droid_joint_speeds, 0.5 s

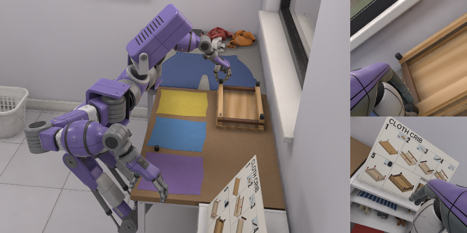R joints 118 119 -70 123 97 -67 6, 336 -466 203, 0 0 -100, 100 0 0, 96, tips 15 -12 123, 21 106 124, 4 106 125, -13 107 122. L joints 117 120 -92 102 90 -48 2, 316 610 92, 0 0 -100, -95 -32 0, 17, tips 14 -28 124, 19 -59 125, 6 -62 126, -10 -43 56. Torso joints 366. Base. Camera 765 -1519 1209, -26 80 -53, 94 33 3

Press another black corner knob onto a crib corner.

[0.00, 0.00, 0.00, 0.00, 0.00, 0.00, 0.00, 0.00, 0.000, 0.000, 0.000, 0.000, 0.000, 0.000, 0.000, 0.000, 0.000, 0.000, 0.000, 0.000, 0.00, 0.00, 0.00, 0.00, 0.00, 0.00, 0.00, 0.64, 0.002, 0.011, 0.002, 0.007, -0.023, 0.003, 0.001, -0.016, 0.000, 0.000, 0.005, 0.018, 0.000, 0.000, 0.000, 0.000]
